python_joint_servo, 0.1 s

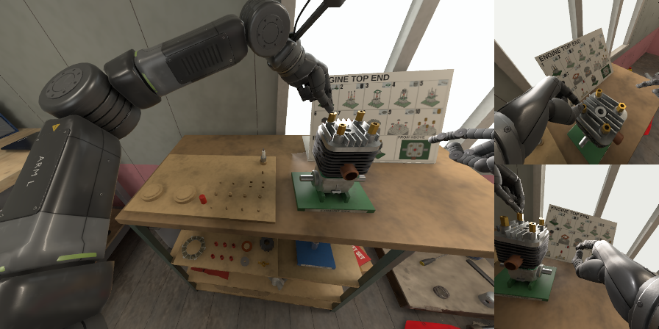R joints -18 117 38 121 -104 24 -110, 527 -191 179, 29 48 -82, 92 9 38, 0, tips 33 78 94, 29 110 121, 5 40 64, -10 38 59, -22 37 55. L joints 131 33 -95 86 103 -58 60, 585 37 252, -5 -51 -86, -99 12 -2, 0, tips 20 -45 121, 17 -53 124, 6 -46 65, -10 -43 56, -22 -42 51. Torso joints 170. Base. Head 25 30. Camera 165 40 411, 68 36 -64, 41 -91 -7
right.servo_j([-0.318, 2.044, 0.660, 2.120, -1.820, 0.414, -1.923])
right.gripper.move(0.000)
right.move_thumb(0.033, 0.078, 0.094)
right.move_index(0.029, 0.110, 0.121)
right.move_middle(0.005, 0.040, 0.064)
right.move_ring(-0.010, 0.038, 0.059)
right.move_little(-0.022, 0.037, 0.055)
left.servo_j([2.280, 0.583, -1.653, 1.500, 1.790, -1.004, 1.042])
left.gripper.move(0.000)
left.move_thumb(0.020, -0.045, 0.121)
left.move_index(0.017, -0.053, 0.124)
left.move_middle(0.006, -0.046, 0.065)
left.move_ring(-0.010, -0.043, 0.056)
left.move_little(-0.022, -0.042, 0.051)
torso.move(0.170)
base.move(0.000, 0.000, 0.000)
head.move(0.435, 0.525)

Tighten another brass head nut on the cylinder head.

right.servo_j([-0.312, 2.043, 0.660, 2.119, -1.813, 0.416, -1.929])
right.move_thumb(0.032, 0.078, 0.094)
right.move_ring(-0.010, 0.037, 0.059)
left.servo_j([2.280, 0.577, -1.651, 1.495, 1.798, -1.022, 1.034])
left.move_thumb(0.016, -0.041, 0.122)
left.move_index(0.017, -0.052, 0.122)
left.move_middle(0.006, -0.044, 0.070)
left.move_ring(-0.010, -0.041, 0.063)
left.move_little(-0.021, -0.041, 0.054)
base.move(0.000, 0.000, -0.001)
head.move(0.434, 0.525)
